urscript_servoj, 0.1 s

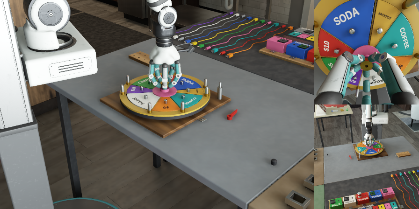R joints 0 28 132 -1 20 151, 433 -3 75, -1 0 -100, -87 -49 1, 25, tips 0 -20 146, 19 -6 146, 12 17 146, -13 17 146, -21 -7 146. Torso joints 733. Base. Camera -118 -1170 725, 35 79 -50, 91 -42 -2
servoj([0.0086, 0.4857, 2.3100, -0.0107, 0.3502, 2.6309])
rq_move(214)
set_thumb([0.000, -0.020, 0.146])
set_index([0.019, -0.006, 0.146])
set_middle([0.012, 0.017, 0.146])
set_ring([-0.013, 0.017, 0.146])
set_little([-0.021, -0.007, 0.146])
set_torso([0.733])
set_base([0.000, 0.000, 0.0000])

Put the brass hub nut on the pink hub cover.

servoj([0.0135, 0.4866, 2.3114, 0.0046, 0.3423, 2.8821])
set_thumb([0.000, -0.021, 0.146])
set_index([0.020, -0.006, 0.146])
set_middle([0.013, 0.017, 0.146])
set_ring([-0.013, 0.018, 0.146])
set_little([-0.022, -0.007, 0.146])
